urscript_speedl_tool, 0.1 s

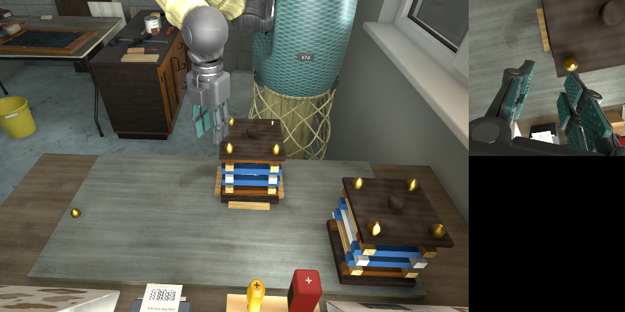R -54 418 561, 0 100 0, 86 0 -51, 42. Base. Camera 1514, 0 67 74, 100 0 0

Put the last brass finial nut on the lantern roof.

speedl(in_tool([-0.151, -0.169, 0.086, -0.02, 0.00, 0.45]), a=5)
rq_move(159)
set_base([0.000, 0.000, 0.00])
